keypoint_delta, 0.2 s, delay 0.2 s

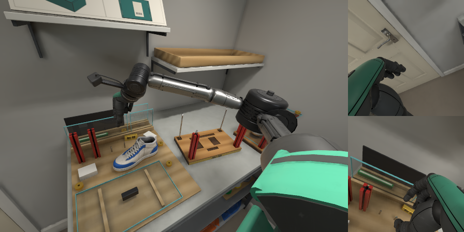R -184 307 446, -21 97 -9, -46 -2 89, 22, tips 15 21 124, 15 73 126, 6 43 74, -10 40 66, -21 39 60. L -470 122 8, 0 100 0, 66 0 -75, 96, tips 15 12 123, 21 -106 124, 4 -106 125, -13 -107 122, -28 -104 102. Base. Head -42 26. Camera 493, 5 52 85, 100 -9 0

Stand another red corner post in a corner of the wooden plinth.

R417506484502500495494499501t500500500i500500500m500500500r500500500l501500499 L500500500501499500501499500 B500500500
